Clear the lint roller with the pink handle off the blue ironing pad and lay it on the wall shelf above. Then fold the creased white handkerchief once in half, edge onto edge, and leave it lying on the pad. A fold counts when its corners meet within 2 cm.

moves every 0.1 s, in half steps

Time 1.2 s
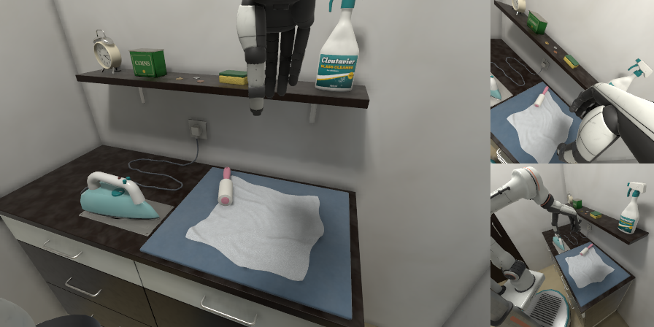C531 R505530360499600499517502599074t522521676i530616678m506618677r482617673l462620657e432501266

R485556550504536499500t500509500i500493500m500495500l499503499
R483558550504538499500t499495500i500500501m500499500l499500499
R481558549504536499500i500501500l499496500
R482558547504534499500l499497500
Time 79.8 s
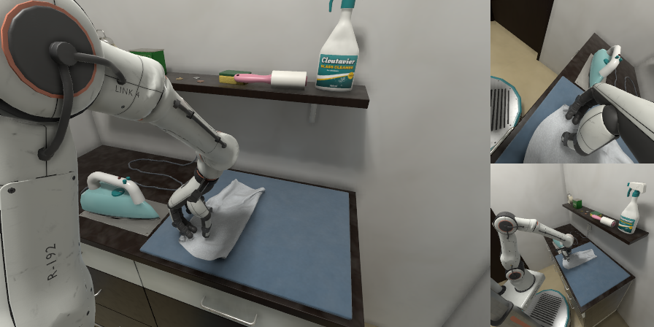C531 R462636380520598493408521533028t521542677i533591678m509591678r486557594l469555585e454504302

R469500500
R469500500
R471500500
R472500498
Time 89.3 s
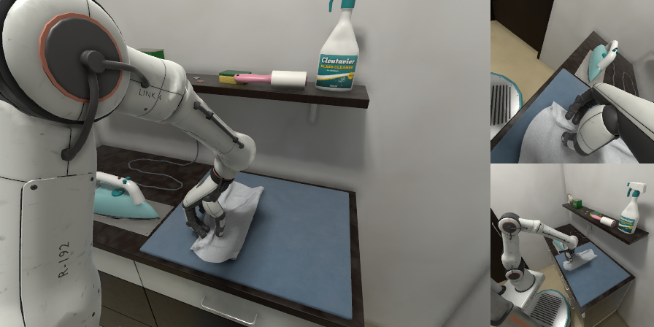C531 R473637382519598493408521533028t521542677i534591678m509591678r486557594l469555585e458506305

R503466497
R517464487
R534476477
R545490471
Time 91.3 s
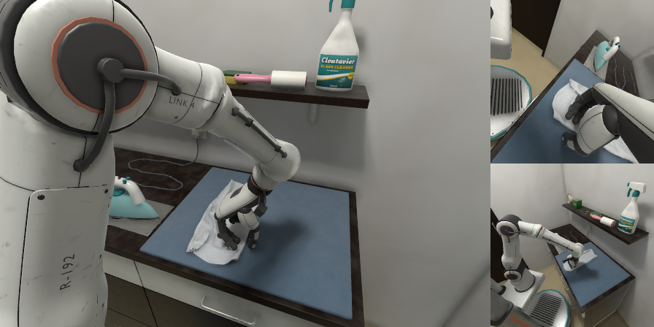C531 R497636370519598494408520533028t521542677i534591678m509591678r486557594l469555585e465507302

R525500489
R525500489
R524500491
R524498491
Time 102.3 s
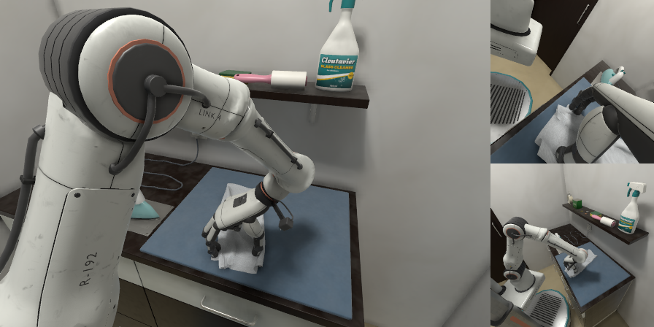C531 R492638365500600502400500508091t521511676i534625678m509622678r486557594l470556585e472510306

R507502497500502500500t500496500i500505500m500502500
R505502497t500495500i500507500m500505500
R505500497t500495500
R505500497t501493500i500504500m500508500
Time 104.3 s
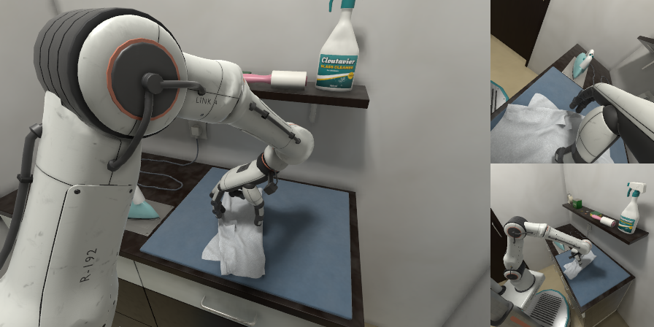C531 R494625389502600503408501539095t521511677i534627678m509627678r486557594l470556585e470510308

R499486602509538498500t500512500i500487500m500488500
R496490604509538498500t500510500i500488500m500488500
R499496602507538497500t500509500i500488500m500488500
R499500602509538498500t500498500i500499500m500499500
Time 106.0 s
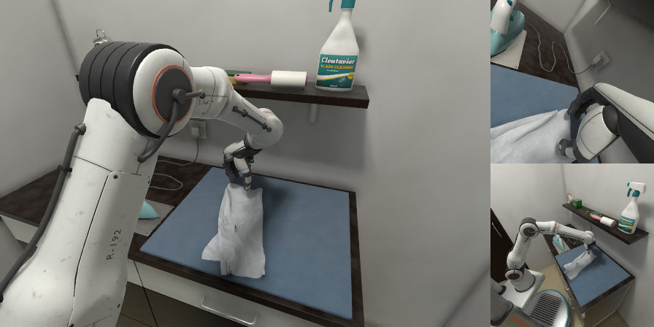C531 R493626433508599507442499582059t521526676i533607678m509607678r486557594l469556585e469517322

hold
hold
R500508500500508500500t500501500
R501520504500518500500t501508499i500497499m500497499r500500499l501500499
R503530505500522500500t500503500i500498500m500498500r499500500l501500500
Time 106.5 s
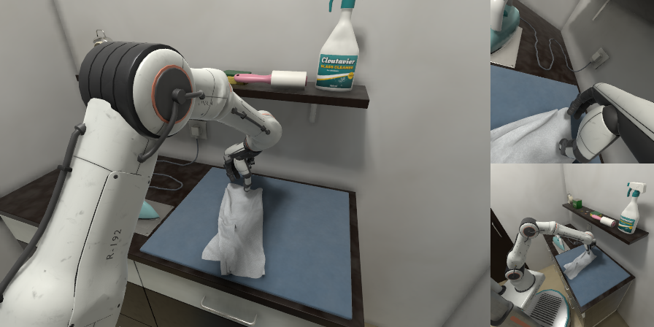C531 R494628433508599507446499584059t521526676i533607678m509607678r486557594l469556585e469517323

R505532505502522500500t500506500i500497500m500497500r500500499l501500499
R503526505502516500500t501513498i500493499m500494499r500500496l500500497
R500520502502508498500t500498500i501500500m500499500r500500501l500499500
R498518500i500502501r500500502
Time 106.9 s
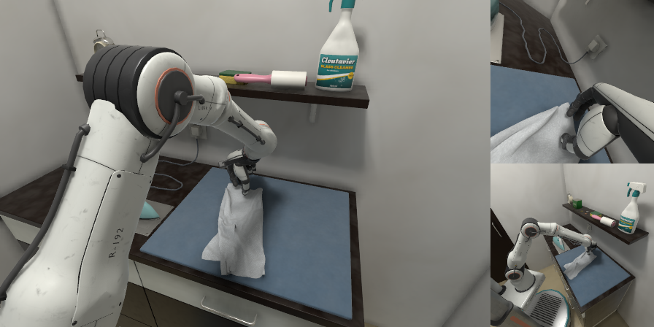C531 R495635435509599506458498591041t522538675i534600677m509601677r486557591l470556583e469518324

R498518498i500504501l500500502
R498510498500500500500
R498502498
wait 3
R498500498
R498502498
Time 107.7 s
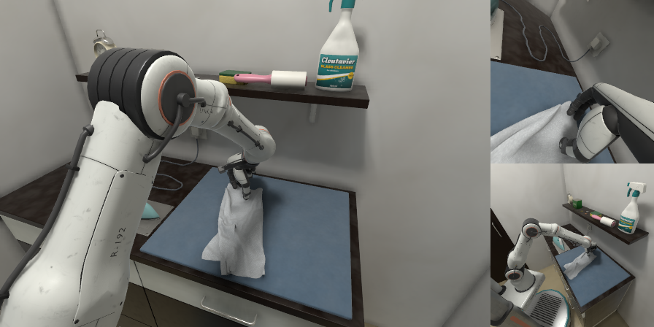C531 R495638435509599506458498591054t521529676i534604678m509604678r486557594l470556585e469519325

R498502498
R498502498
hold
hold
Rt500500501
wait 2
R498502498498500500500t500499500
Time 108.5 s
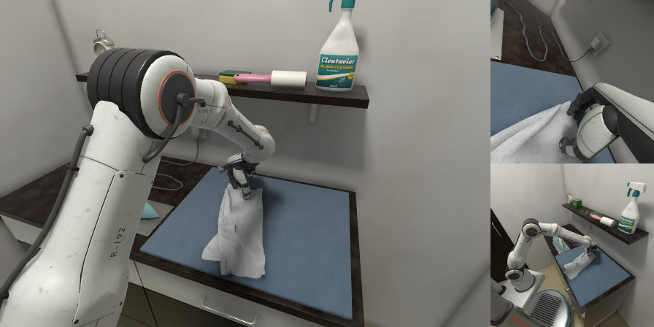C531 R495638435509599506458499591053t521529677i534604678m509604678r486557594l470556585e469519325

R498500500495500497500
R498500500495500497500
hold
hold
hold
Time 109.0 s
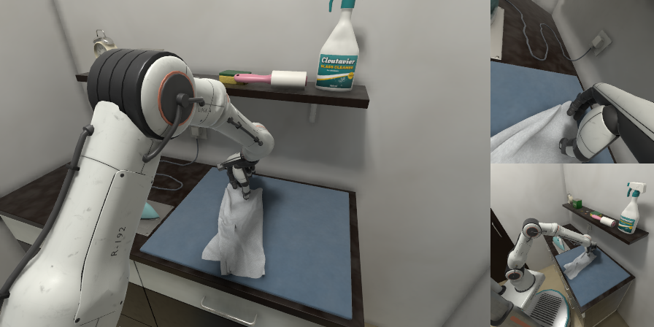C531 R495638435510599503458501591054t521528677i533604678m509604678r486557594l470556585e469519326

hold
hold
R502502498498496500500t500499500i500503500m500502500
R505502497498488500500
R507502497498482500500t500497499i501505500m500504500
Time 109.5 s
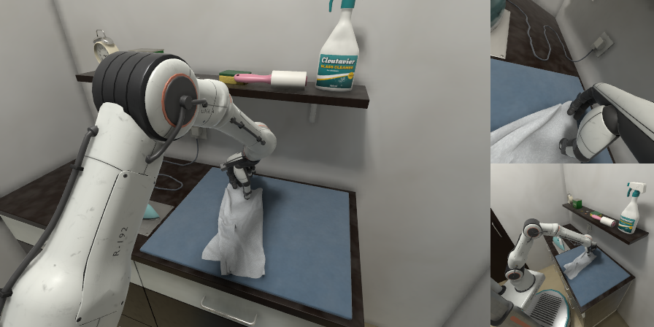C531 R495638435510599503453502588057t521527677i533606678m509606678r486557594l470556585e469520326

R507502497498482500500t500497499i501505500
R506502499498482500500t501496500i501506500m500504500
R507502497500482500500
R507502497500484500500t500496500i500507500m500504500
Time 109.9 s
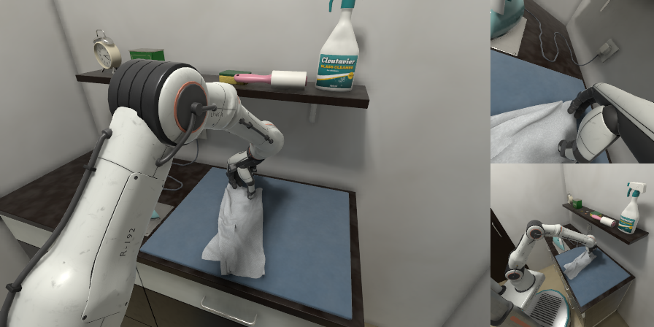C531 R497638435509599505442502581066t521523677i534611678m509610678r486557594l470556585e472523328

R507502497498484500500t500497500i500506500
R507502497498484500500t500495500i500508501m500505500
R506502499500486500500m500503500
R506502499500486498500t500495500i500508500m500505500
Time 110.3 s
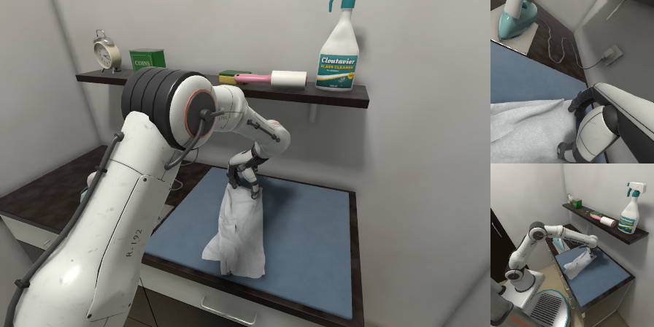C531 R498637435509599506433501574076t521518676i534617678m509615678r486557594l470556585e475525330

R506502499498488498500i500506500m500503500
R507502497498488500500t500495500i500508500m500505500
R507502497500488500500
R507502497500488500500t500495500i500507500m500505500
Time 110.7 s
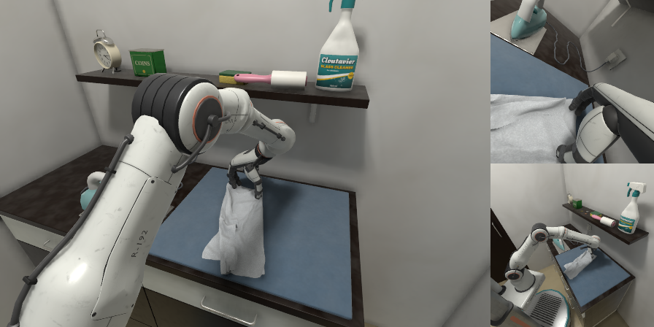C531 R500638435508599507426501568087t521513676i534624678m509620678r486557594l470556585e477528332

R506502499498490500500
R504502499498492498500
Ri500501500
hold
Ri501499500
Ri501498500
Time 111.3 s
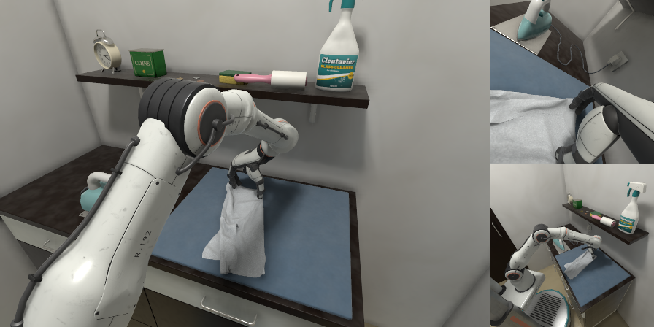C531 R501638436508599507423502564093t521510676i533627678m509623678r486557594l470556585e478529333

R498494498t500499500
R497480495500502500500i500497500
R495474497500510500500t500506500i500495500m500495500
R495480497500520500500t500512500i500490500m500489500
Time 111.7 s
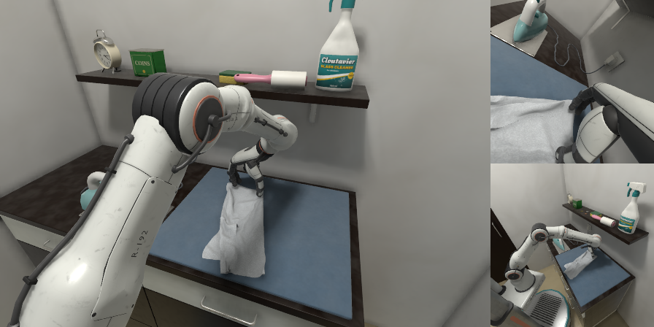C531 R500634435508599506427502568086t521513676i534622678m509620678r486557594l470556585e477527331

R495494495500524500500t500512500i500488500m500488500
R497496495502524498500t500511500i500488500m500488500
R495496495502522498500t500509500i500488500m500488500
R495496497502522500500t500509500i500489500m500495500
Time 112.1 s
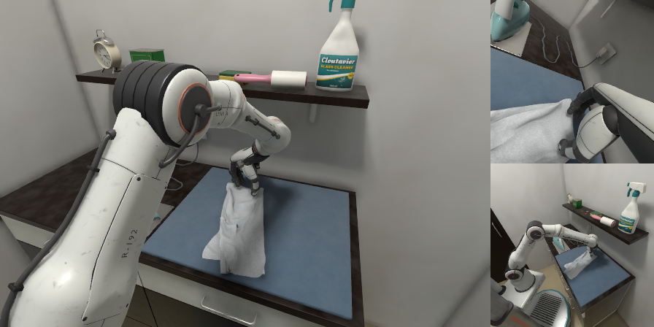C531 R500634435509599505439501579060t521526677i534608678m509606678r486557594l470556585e474523328

R495498497500520500500t500502500i500495500m500496500
R495498495500520500500t500502500i500497500m500498500
R493496494502520498500t500504499i499497499r500500499
R495496495502520498500t501519496i499490498m500492497r500500496l501500497
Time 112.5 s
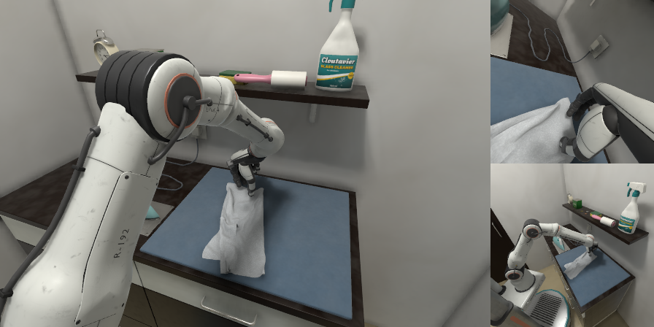C531 R499634434510599504454501589047t521532676i533600677m509601678r486557594l470556585e471520325

R495498497500520500500t500501500i500499500m500499500r500500499l501500500
R495498497500520500500t501509499i500496500m500495499r500500498l501500498
R495502497502516500500t499491502i500505501m500504502r500500502l500500502
R497508497502508498500i500504501
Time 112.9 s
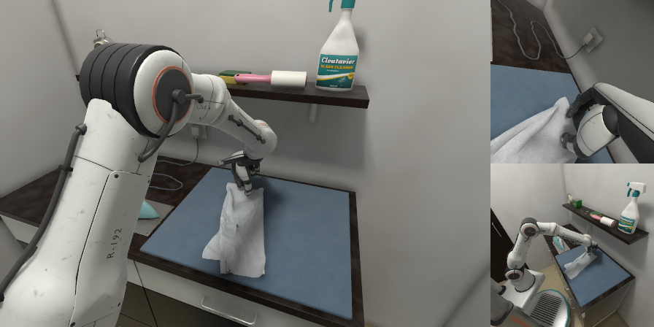C531 R498634434510599503465500594036t522539675i533597677m509597677r486557592l470556583e468517323

R498514498
R498518498500500500500
R498514498
hold
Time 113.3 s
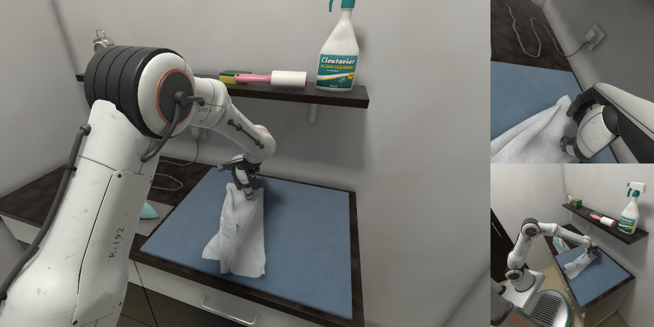C531 R498638434510599503466500594047t521532676i533601678m509601678r486557594l470556585e469518324

hold
hold
R498504498
hold
Ri501501500
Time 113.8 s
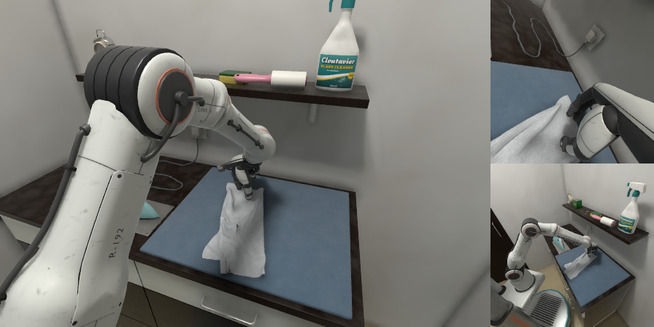C531 R498638434510599504466500594047t521532676i533600678m509601678r486557594l470556585e469518324

R501504496
R499506496
hold
hold
Ri500501500
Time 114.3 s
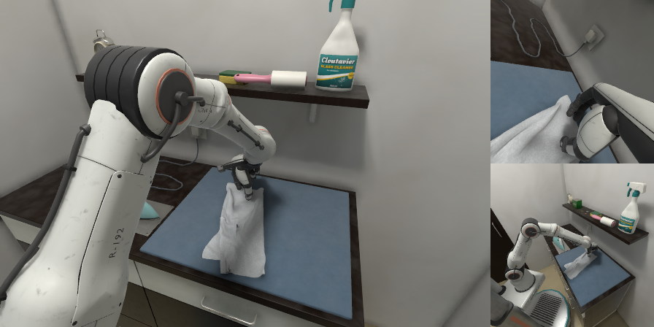C531 R498638434510599504467499594047t521532676i534601678m509601678r486557594l470556585e469518324

R499506496500500500500
R499506494502494500500t500498500i500503500m500502500
R503506495500486500500t501498500
R507506497500482500500t501495501i500504501m500503500
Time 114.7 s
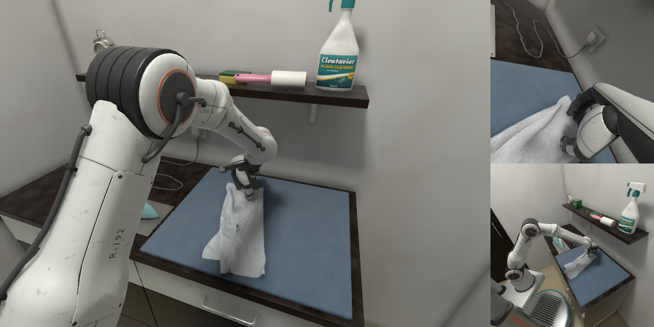C531 R498638434509599505462498593049t522532676i534603678m509602678r486557594l470556585e470519324

R507506497500480500500i500504501
R507506497500480500500t499492501i500505501m500503500
R507506497500480500500t498493500i500505500
R507506497500482500500t498491500i500506500m500504500
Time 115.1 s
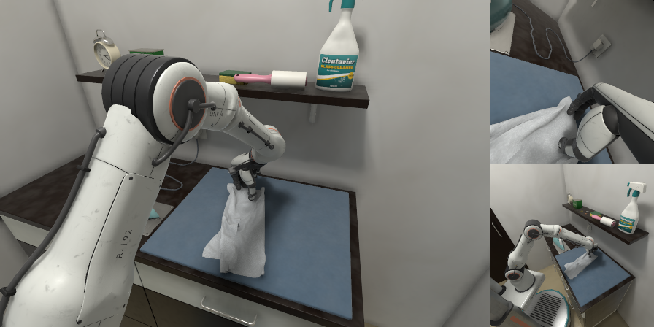C531 R499638434508599507449498586057t522527677i533606678m509606678r486557594l470556585e472521326

R507506497500482500500i500506500
R507506497500484500500t498492500i500507500m500504500
R507506497498484500500t499494500
R506506499498488500500
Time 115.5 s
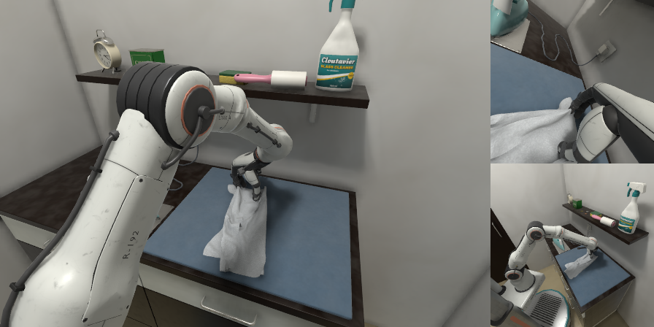C531 R501638434508599507439499579070t521519677i533612678m509610678r486557594l470556585e475524328

R502506498500494500500t500499500i501503500
Rt501506500i500499500m500498500l500500499
Rt501514499i500495500m500494499r500501497l500500497
Rt501522498i499490500m500491498r500500496l501500496
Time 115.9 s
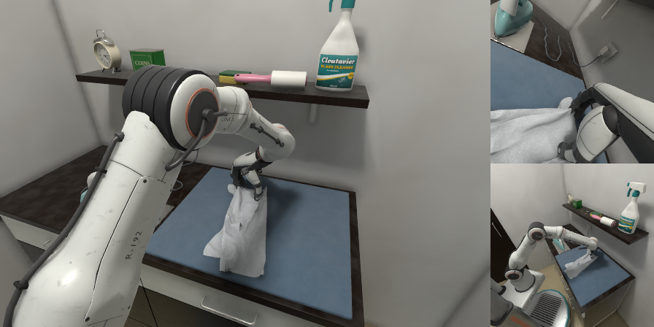C531 R501638434507599508437499578067t521522677i534613678m509608678r486557593l469556584e476524329

Rt502524496i499487498m500490497r500500496l501501496
Rt501516497i499487498m500491498r500500496l501501496
Rt500509498i500490499m500493499
R503502497498496500500t500499501i500496501m500499501
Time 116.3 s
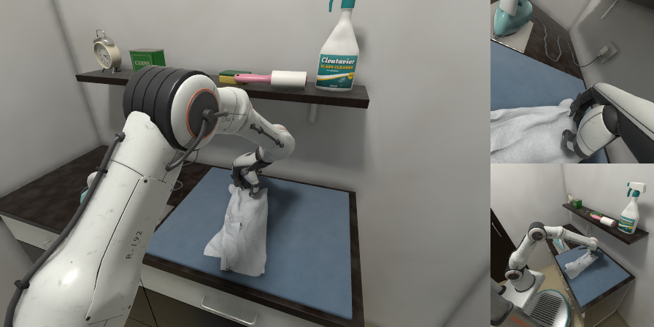C531 R501638434507599508437498578031t523546673i533601676m509596675r486557588l470557579e476525329

R505502495498492500500t499492502i501499501m500503502r500500503l500500502
R507504495498488498500t499480503i501508501m500512502r500499504l501498504
R507504495498488498500t499489503i501503501m500507502r500499504
R507504495498490500500t499489502i500506501m500506501r500500503l500499503
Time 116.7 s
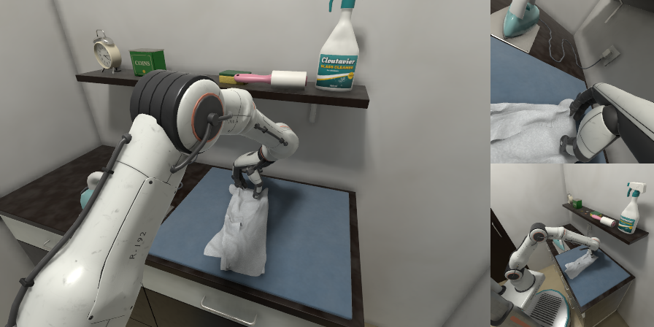C531 R502638434506599508432498573052t521531676i534603678m509605678r486556591l470555582e477526330

R507506497498490500500t500497500i500503500m500500501l500500502
R507506497498490498500t500490500i500508500m500505500r499501502
R507506497500490498500t500495500i500503500m500499500l500501501
R507504497500490498500t500491500i500508500m500504499
